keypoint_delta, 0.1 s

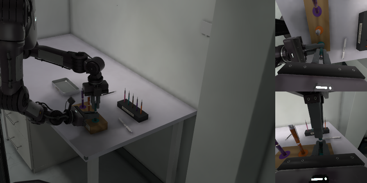R -145 922 1419, 83 21 53, 54 0 -84, 9. L -146 874 1419, 0 100 1, 93 0 37, 11. Base. Camera 998, 3 48 87, 100 -6 0

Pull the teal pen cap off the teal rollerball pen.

R499501500505500493495500509 L500486500490499495510499503 B500500500
